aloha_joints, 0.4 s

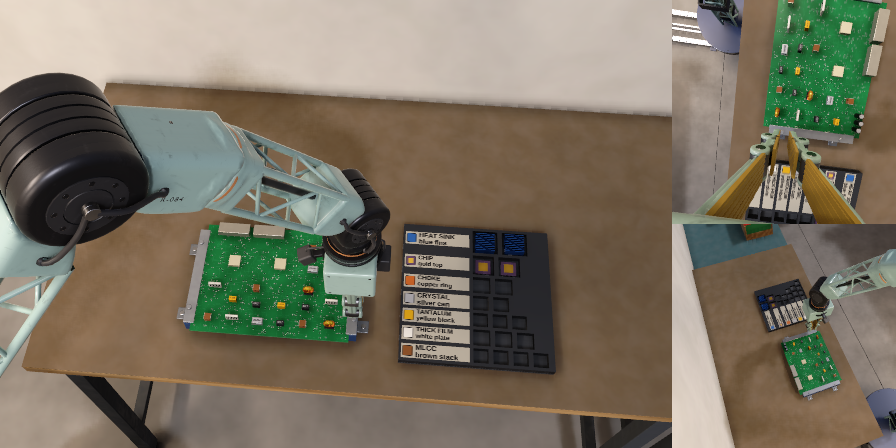R joints 55 39 106 -1 34 37, 470 -621 964, 1 -2 -100, 100 -1 1, 16. Torso joints 153. Base. Camera -82 -637 2223, 49 4 -87, 7 -100 -1
[0.952, 0.678, 1.844, -0.009, 0.594, 0.638, 0.09, 0.153, 0.000, 0.000, 0.000]

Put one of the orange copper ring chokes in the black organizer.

[0.940, 0.652, 1.942, -0.005, 0.548, 0.646, 0.09, 0.153, 0.000, 0.000, 0.000]
